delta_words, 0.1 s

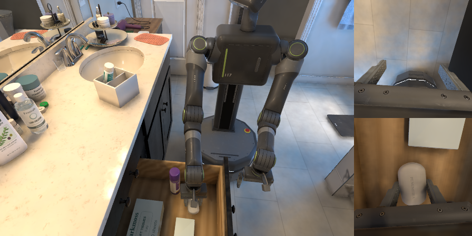R 58 925 432, 1 100 -8, -100 1 -3, 53. L 329 874 484, 0 100 1, -99 0 12, 110. Camera 943, -1 68 74, 100 2 0

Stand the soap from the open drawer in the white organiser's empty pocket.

R up 2 tipaway 0 close 10 L right 0
